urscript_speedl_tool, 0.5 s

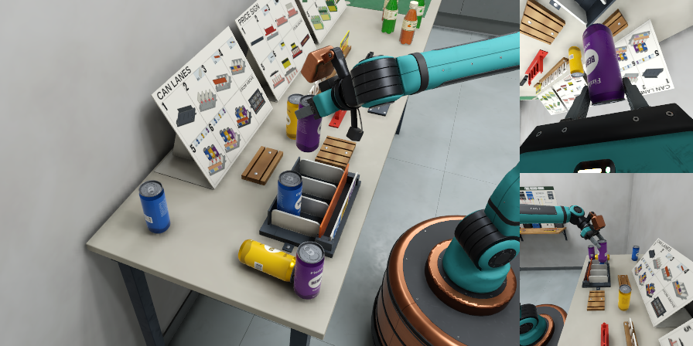R 115 596 884, -45 67 59, -80 -1 -60, 57. Camera 861, 0 67 74, 100 1 0

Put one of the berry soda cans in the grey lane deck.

speedl(in_tool([0.086, -0.015, 0.089, 0.24, 0.01, 0.22]), a=5)
rq_move(147)
